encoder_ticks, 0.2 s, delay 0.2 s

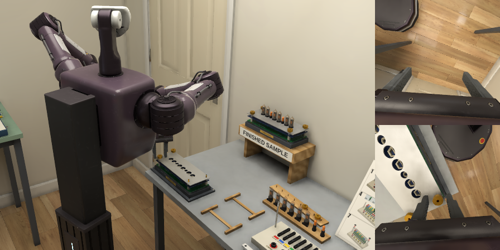R joints 92 -9 -112 85 -68 4 131, 381 106 889, 0 0 -100, -80 60 0, 38. L joints -11 128 -28 111 -40 22 115, 344 509 966, 0 0 -100, 0 100 0, 110. Torso joints 774. Base. Camera -716 -944 1741, 70 57 -42, 63 -77 1
3099,1951,774,3019,1276,2095,3539,38,1919,3499,1729,3310,1597,2293,3357,110,774,0,0,2048

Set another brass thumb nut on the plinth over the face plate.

3150,2091,777,3145,1274,2098,3517,38,1922,3502,1729,3311,1595,2294,3358,110,773,0,0,2048
